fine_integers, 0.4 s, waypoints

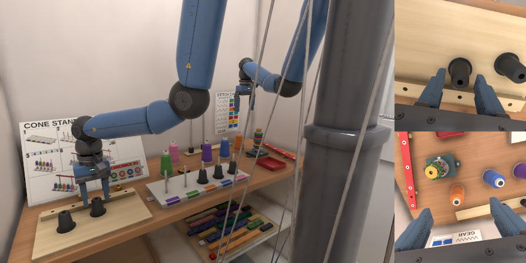R 502 -307 257, 0 0 -100, 0 100 0, 94. L 334 463 58, -1 0 -100, -1 100 0, 48. Base. Camera -324 498 424, 82 -51 -25, -52 -85 0
50236,-30694,25680,3,31415,-7,9400,33443,46262,5810,97,-31355,-12,4824,0,0,0

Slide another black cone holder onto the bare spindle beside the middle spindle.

50257,-30746,25650,5,31412,-8,9400,33331,46211,5241,-37,-31304,-7,4824,7,-45,-7
